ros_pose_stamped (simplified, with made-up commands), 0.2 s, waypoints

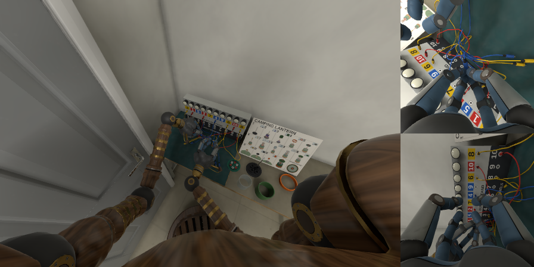R 536 -171 208, 81 -59 0, 42 57 -71, 36, tips 0 -28 179, 28 0 179, 0 28 179, -28 0 179. L 666 -109 171, 13 -64 -76, -58 57 -58, 0, tips 0 10 180, 12 -3 181, -1 -6 182, -10 3 181. Base. Head -10 54. Camera 106 -13 945, 57 -11 -81, -18 -98 0
right_pose: {position: {x: 0.5361, y: -0.1708, z: 0.2076}, orientation: {x: -0.055, y: 0.705, z: -0.459, w: 0.538}}
right_gripper: {position: 0.0356}
right_thumb: {thumb_x: 0.0000, thumb_y: -0.0275, thumb_z: 0.1791}
right_index: {index_x: 0.0276, index_y: 0.0003, index_z: 0.1790}
right_middle: {middle_x: 0.0001, middle_y: 0.0277, middle_z: 0.1789}
right_ring: {ring_x: -0.0280, ring_y: -0.0001, ring_z: 0.1790}
left_pose: {position: {x: 0.6665, y: -0.1093, z: 0.1712}, orientation: {x: 0.309, y: -0.885, z: 0.345, w: 0.045}}
left_gripper: {position: 0.0000}
left_thumb: {thumb_x: 0.0000, thumb_y: 0.0101, thumb_z: 0.1799}
left_index: {index_x: 0.0117, index_y: -0.0029, index_z: 0.1814}
left_middle: {middle_x: -0.0008, middle_y: -0.0056, middle_z: 0.1817}
left_ring: {ring_x: -0.0103, ring_y: 0.0025, ring_z: 0.1812}
base: {forward: 0.0000, left: 0.0000, turn_left: 0.000}
head: {pan: -0.183, tilt: 0.948}

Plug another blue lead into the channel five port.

right_pose: {position: {x: 0.5753, y: -0.0938, z: 0.1974}, orientation: {x: -0.054, y: 0.706, z: -0.460, w: 0.536}}
right_gripper: {position: 0.0353}
right_thumb: {thumb_x: 0.0000, thumb_y: -0.0276, thumb_z: 0.1791}
right_index: {index_x: 0.0282, index_y: 0.0003, index_z: 0.1790}
right_middle: {middle_x: 0.0001, middle_y: 0.0273, middle_z: 0.1789}
right_ring: {ring_x: -0.0281, ring_y: -0.0002, ring_z: 0.1790}
left_pose: {position: {x: 0.6712, y: -0.1115, z: 0.1797}, orientation: {x: 0.190, y: -0.899, z: 0.382, w: 0.101}}
left_thumb: {thumb_x: 0.0000, thumb_y: -0.0247, thumb_z: 0.1540}
left_index: {index_x: -0.0382, index_y: 0.0003, index_z: 0.1374}
left_middle: {middle_x: 0.0002, middle_y: 0.0452, middle_z: 0.1378}
left_ring: {ring_x: 0.0396, ring_y: 0.0004, ring_z: 0.1373}
base: {forward: -0.0004, left: -0.0003, turn_left: 0.000}
head: {pan: -0.182, tilt: 0.947}
